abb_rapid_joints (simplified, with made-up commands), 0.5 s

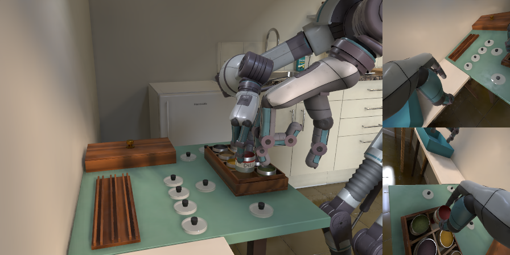R joints 83 30 -71 120 43 -74 37, 597 102 888, 0 1 -100, 71 71 1, 30, tips 21 23 153, 22 91 155, 9 55 80. L joints 59 76 -27 115 75 -64 12, 662 419 1003, 0 0 -100, -94 34 0, 36, tips 21 -19 153, 21 -97 155, 9 -55 92. Torso joints 442. Base. Camera 940 857 1196, -23 -93 -28, -97 25 -1
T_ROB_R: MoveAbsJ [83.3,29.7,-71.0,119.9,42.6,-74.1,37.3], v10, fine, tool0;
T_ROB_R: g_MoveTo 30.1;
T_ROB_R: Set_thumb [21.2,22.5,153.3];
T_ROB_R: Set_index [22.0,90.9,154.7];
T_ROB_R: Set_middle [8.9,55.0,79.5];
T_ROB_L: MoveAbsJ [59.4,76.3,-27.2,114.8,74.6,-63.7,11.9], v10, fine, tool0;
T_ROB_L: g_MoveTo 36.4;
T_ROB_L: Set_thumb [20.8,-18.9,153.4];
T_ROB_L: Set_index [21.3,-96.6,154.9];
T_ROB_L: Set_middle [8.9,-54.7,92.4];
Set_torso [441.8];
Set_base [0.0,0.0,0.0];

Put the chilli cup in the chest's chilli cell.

T_ROB_R: MoveAbsJ [80.5,29.7,-72.2,117.9,40.1,-71.2,36.4], v80, fine, tool0;
T_ROB_R: g_MoveTo 15.3;
T_ROB_R: Set_thumb [22.2,30.5,152.3];
T_ROB_R: Set_index [23.0,82.9,153.7];
T_ROB_R: Set_middle [8.9,56.0,78.5];
T_ROB_L: g_MoveTo 36.0;
T_ROB_L: Set_thumb [21.2,-18.6,153.5];
T_ROB_L: Set_index [21.2,-96.6,154.4];
T_ROB_L: Set_middle [8.9,-54.7,92.5];
Set_base [-0.1,0.0,0.0];
